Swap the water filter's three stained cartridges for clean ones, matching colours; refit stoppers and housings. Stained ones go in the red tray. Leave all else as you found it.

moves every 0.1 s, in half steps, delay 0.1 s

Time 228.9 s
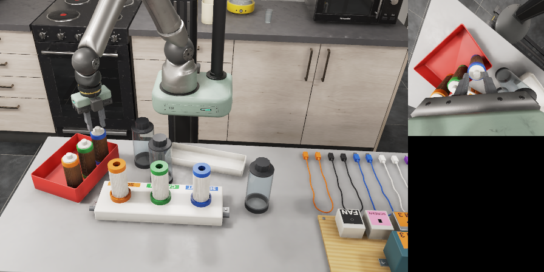C537 R416689519500600500580499560032e447580589

R501514501
hold
hold
hold
R499500499500500500468
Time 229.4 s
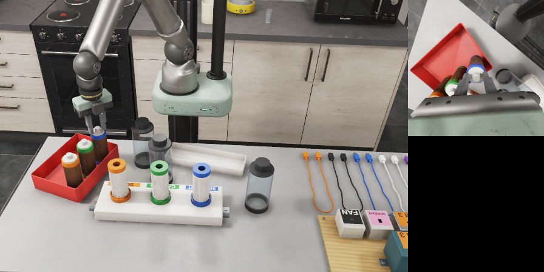C537 R416691520500600500580500560032e446581587

hold
R500500500
hold
hold
R500498500
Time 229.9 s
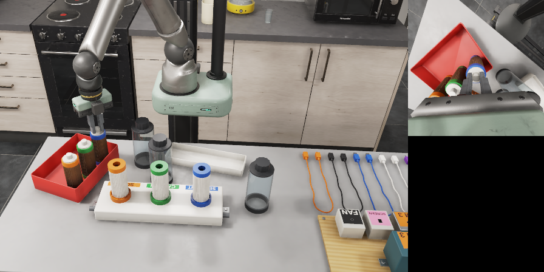C537 R416691520500600500580500560016e446581587

R500496500
R500496500
R500496500
R500496500
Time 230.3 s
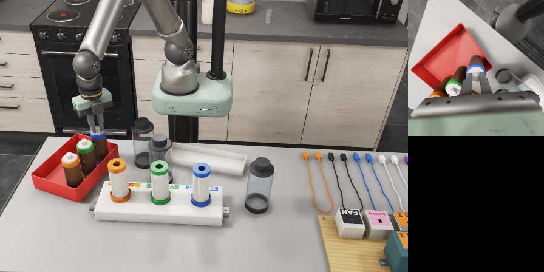C537 R416691520500600500580500560016e446581588

R500494500
hold
R500496500
R500496500
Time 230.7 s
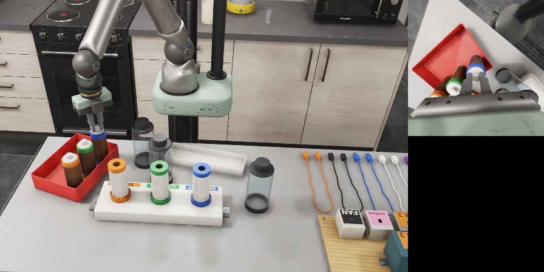C537 R416690520500600500580500560016e446581588

R500496500
R500496500
R500496500
R500496500
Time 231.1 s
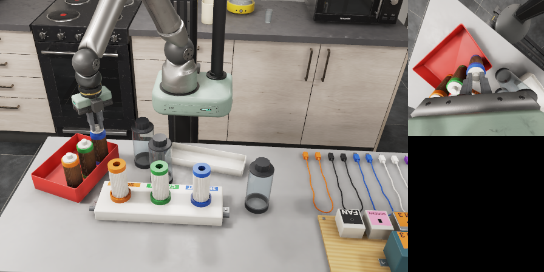C537 R416689520500600500580500560016e447580588

R500496500
R500496500
R500496500
hold
